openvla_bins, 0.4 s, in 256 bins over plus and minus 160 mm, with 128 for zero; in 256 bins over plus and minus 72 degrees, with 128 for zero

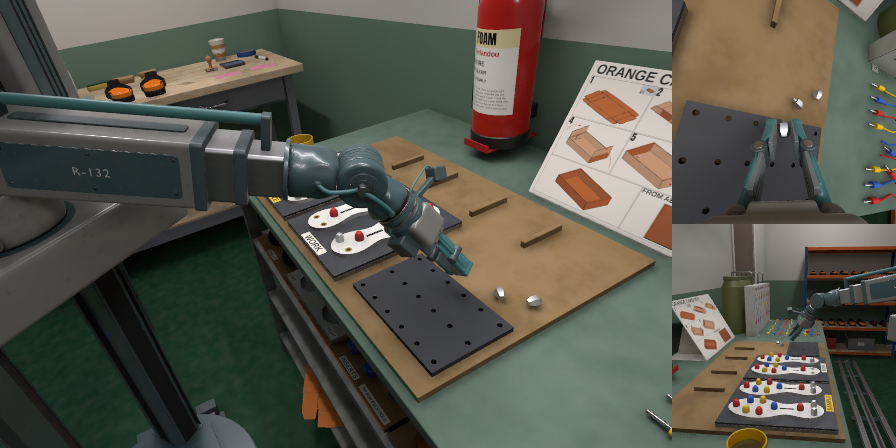R 193 65 680, 70 58 42, 53 -3 -85, 17. Base. Camera 525, -12 -83 -54

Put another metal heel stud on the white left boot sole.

77 110 163 82 90 123 0 128 128 128
